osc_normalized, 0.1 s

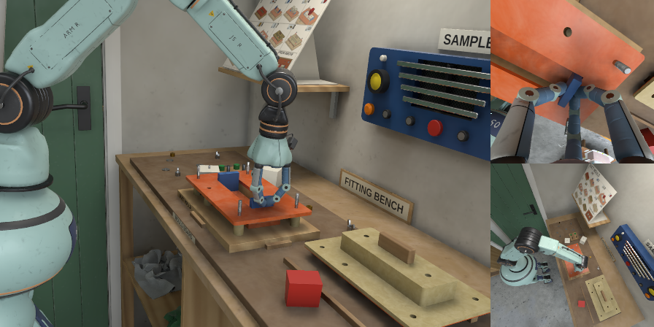R 460 -201 95, -3 7 -100, -2 -100 -7, 9, tips 0 -17 146, 7 8 143, -5 8 144. Base. Camera -24 -1075 475, 43 86 -29, 90 -43 6

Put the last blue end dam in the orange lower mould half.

[0.000, 0.000, 0.000, 0.000, 0.000, 0.000, 0.79, 0.000, -0.016, 0.001, 0.012, 0.005, 0.002, -0.012, 0.005, 0.001, 0.000, 0.000, 0.000]
